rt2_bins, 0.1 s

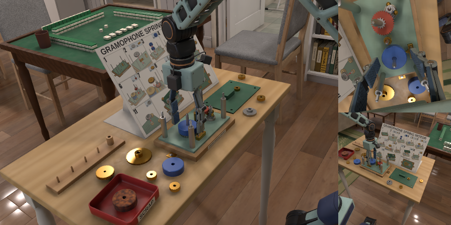R 492 -61 67, 0 -1 -100, -96 28 0, 75. Camera 189 698 611, 36 -77 -53, -92 -37 -10

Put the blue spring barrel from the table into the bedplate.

0 128 128 132 128 128 128 117
